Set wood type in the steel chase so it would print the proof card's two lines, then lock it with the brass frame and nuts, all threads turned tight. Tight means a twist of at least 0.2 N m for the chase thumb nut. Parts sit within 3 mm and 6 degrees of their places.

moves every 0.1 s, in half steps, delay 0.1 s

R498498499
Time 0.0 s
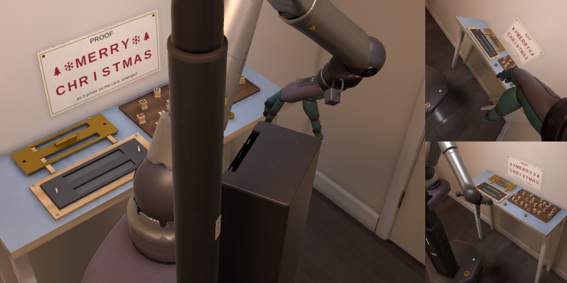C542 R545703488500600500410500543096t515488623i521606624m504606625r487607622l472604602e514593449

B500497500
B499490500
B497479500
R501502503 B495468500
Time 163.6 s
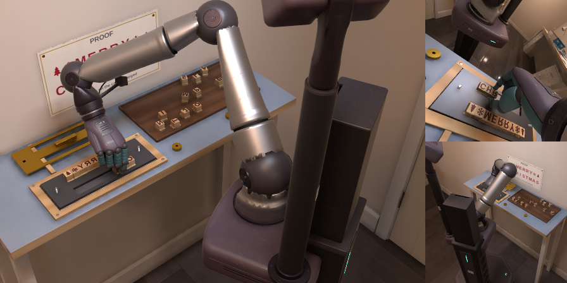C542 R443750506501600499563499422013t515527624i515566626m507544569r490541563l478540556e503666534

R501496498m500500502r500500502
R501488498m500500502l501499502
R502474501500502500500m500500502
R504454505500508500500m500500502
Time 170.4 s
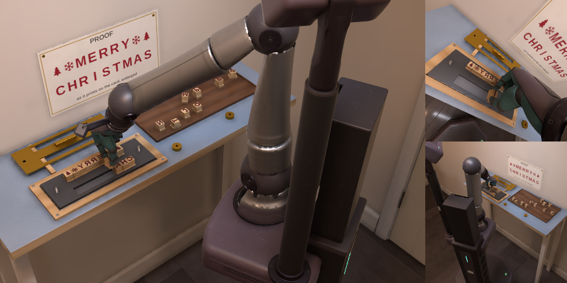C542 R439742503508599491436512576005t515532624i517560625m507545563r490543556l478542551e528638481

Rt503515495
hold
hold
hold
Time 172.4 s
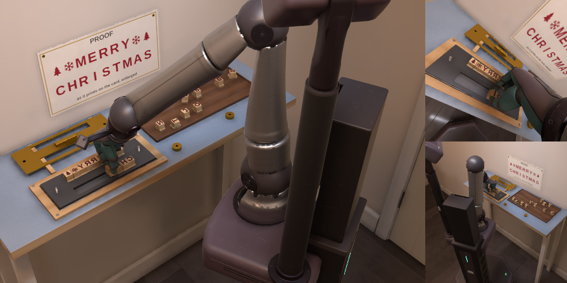C542 R439748503507600494438509578005t516532624i517560625m507545563r490543556l478542551e524638486

R504504500510500506500
R507506497512500510500
R507506497514500511500
R507506497511500509500
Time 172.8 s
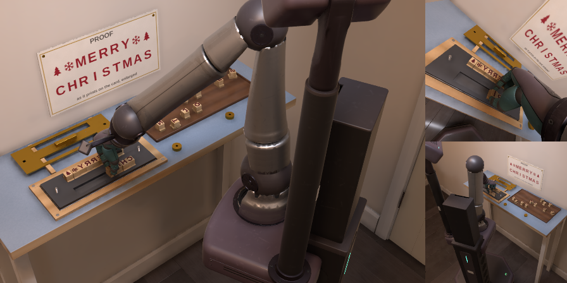C542 R439750503503600500438502578005t516532624i517560625m507545563r490543556l478542551e523638485

R504504498507500507500
R503502499502500504500
R503500499
hold
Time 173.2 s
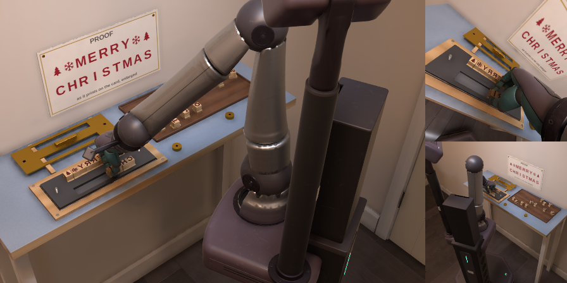C542 R440750503499600504438496578005t516532624i517560625m507545563r490543556l478542551e523638485

hold
Rt503511497i501489497
Rt501504499i500496499
Rt500499500i500501500
Rt500497500i500503500
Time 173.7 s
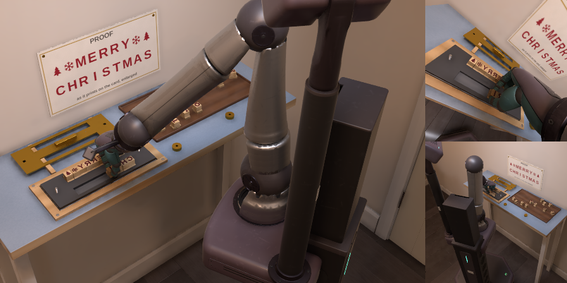C542 R440750503499600504438497578006t516532624i516561626m507545563r490543556l478542551e523638484

Rt500496500i500503500
hold
Rt500497500
Rt500497500
Rt500497500
Rt500497501
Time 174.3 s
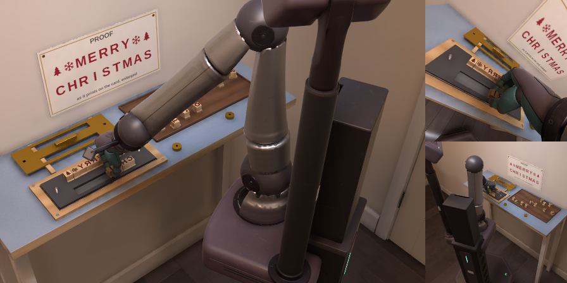C542 R440750503499600503438497578012t516528624i516564626m507545563r490543556l478542551e523638485

hold
R502494501
R502484501
R506464506500498500500
R513446518500494500500t500501500i500502500m500499505r500498503l500498504
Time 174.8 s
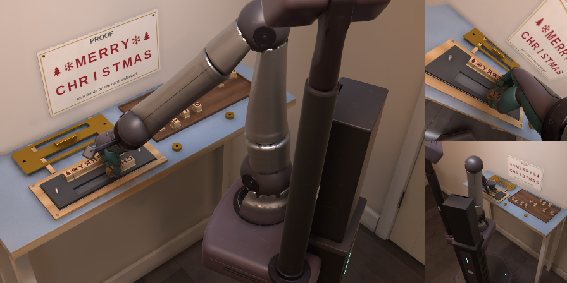C542 R440749503499600503438497578013t516526625i516564626m507545563r490543556l478542551e524638484

R534444543500486500500i499502500m500498507l500499503
R553452570500480500500t499501500m500498507r500498507l501498505
R562468585500476500500m499500502r500500504
R559482586500474500500m499500502r500500503l500500502
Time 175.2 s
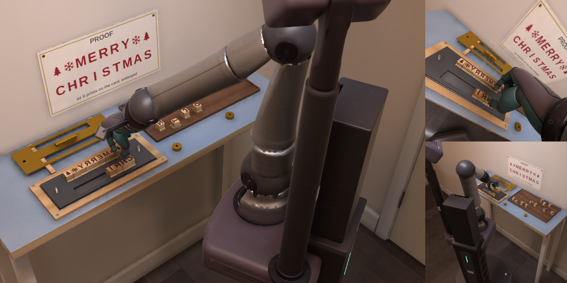C542 R446740511499600503432497573012t515527625i515566626m507542570r490541561l478540555e535637473

R559492583500474500500m500500502r500500502l500500502
R556496579500476500500m500500502r500500502
R556498576500476500500m500500502r500500502
R554500575500478500500m500500502r500500502l501500502
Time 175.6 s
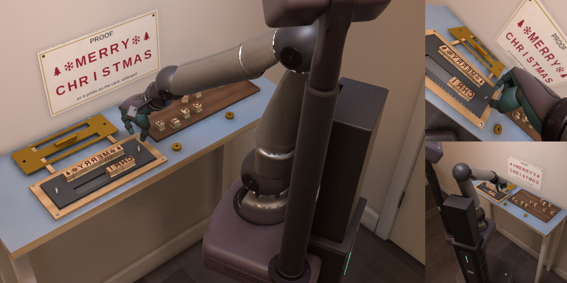C542 R455739525499600502422498562013t515527625i515566626m506543572r490541564l478539558e540638468

R556502576500476500500m500501502
R558500580500476500500r500499501
R560500584500474500500
R563500590500474500500
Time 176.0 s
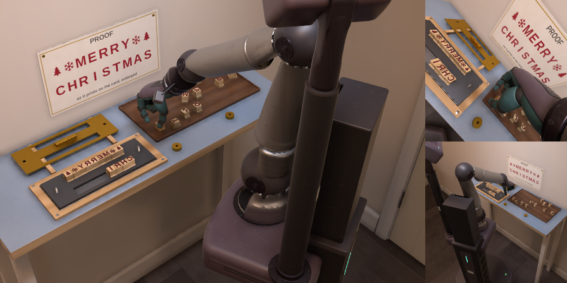C542 R465739538499600501414498551013t515527625i515566626m506543574r490540566l479539559e540638472

R572500603501468498500
R582500617503464499500
R588498626502462501500
R592500628500462500500
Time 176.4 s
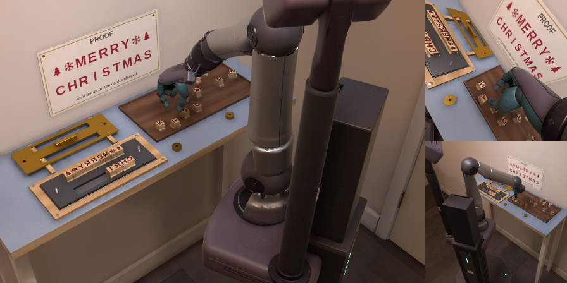C542 R477739556499600501406499534013t515527625i515566626m506543574r490540566l479539559e529637479

R592500628500460500500
R593500626501460498500
R593500626500460500500
R592502623498462499500e477570651
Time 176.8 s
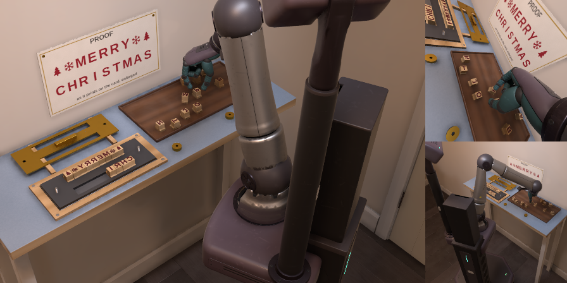C542 R493739578499600501401499511013t515527625i515566626m506543574r490540566l479539559e513643500

R592506623498462499500e495580652
R589512621498462499500e514588645
R586520614500464500500e532594635
R574526600500468500500
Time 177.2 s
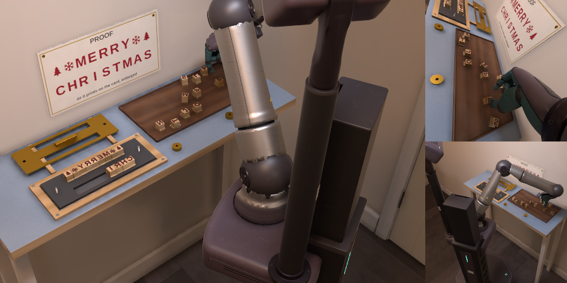C542 R508740600499600500401499488013t515527625i515566626m506543574r490540566l479539559e511656526

R553524570501478498500
R531516541503486499500
hold
hold
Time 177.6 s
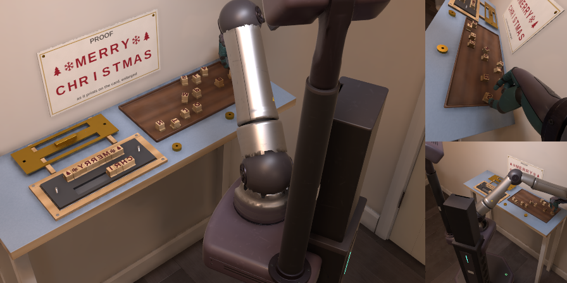C542 R517744612500600499403500475013t515527625i515566626m506543574r490540566l479539559e517669542

hold
R501498498
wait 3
R500498496
R499496494
hold
hold
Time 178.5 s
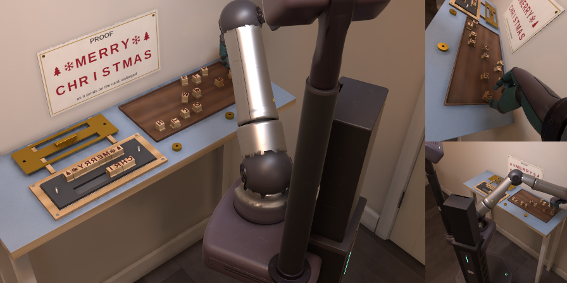C542 R517744612500600500403500475013t515527625i515566626m506543574r490540566l479539559e517669542

hold
R502508497
R504520498498502499500
R504530498
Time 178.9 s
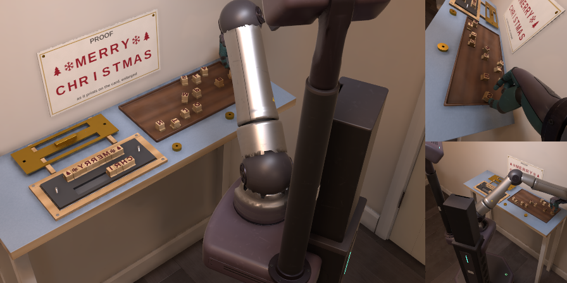C542 R517745612500600500403500475013t515527625i515566626m506543574r490540566l479539559e517669542

R502532497
R500526496
R499518497t500506500i500494500
hold
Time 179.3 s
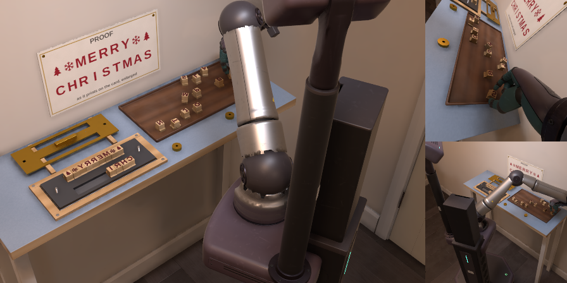C542 R517750612500600499403500476013t515527625i515566626m506543574r490540566l479539559e517671544

Rt500505500i500493500
Rt500501500
Rt500506498i501492497r500500499
Rt501513496i502487495m500500497r500500497l500500497
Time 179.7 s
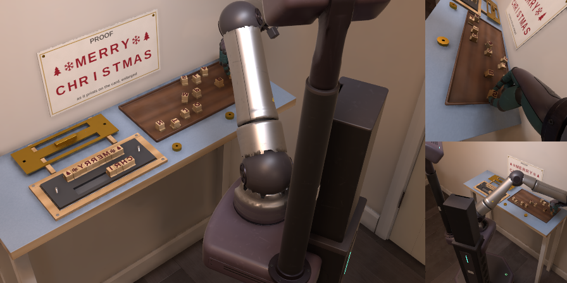C542 R517751612500600499403500476007t515531625i515561626m506543574r490540566l479539559e517671544

Rt502518494i503485494
Rm500500497r500500497
Ri503485495m500500497r500500497l501501498
Rm500500497l501501498
